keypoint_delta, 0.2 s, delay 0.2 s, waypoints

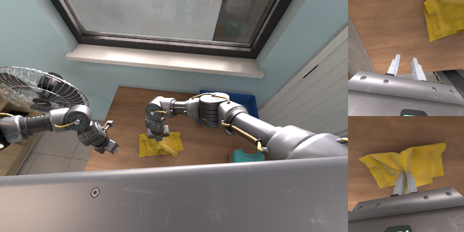R -82 775 276, 0 100 0, 99 0 13, 8. L -313 714 196, 1 100 -1, 89 -1 -45, 31. Base. Camera 855, 0 88 48, 100 0 0

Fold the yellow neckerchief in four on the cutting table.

R499482500506500501497500499 L500500500500500501499499500 B500500500
